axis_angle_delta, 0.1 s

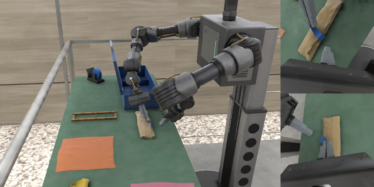R 454 6 57, -24 57 -78, 97 19 -15, 1. L 370 59 39, 45 -37 -81, -88 -32 -34, 0. Base. Camera 642 1306 786, -11 -90 -41, -99 13 0

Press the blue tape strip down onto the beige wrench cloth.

right position: 0.0 0.0 0.0; rotation: -0.23 -0.69 0.69 0.6; gripper: 0.0
left position: 0.3 -0.5 -0.3; rotation: 0.79 -0.44 -0.43 9.3
base: 0.0 0.0 0.0
